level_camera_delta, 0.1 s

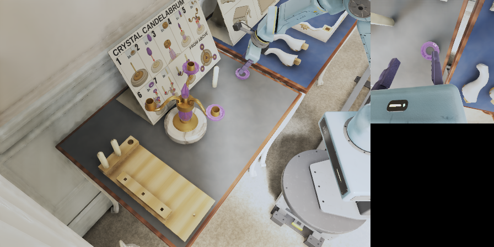R 222 792 822, -38 92 10, 28 0 96, 72. Camera 878, -1 84 55, 100 1 0

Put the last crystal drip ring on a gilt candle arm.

R518511510500504501500
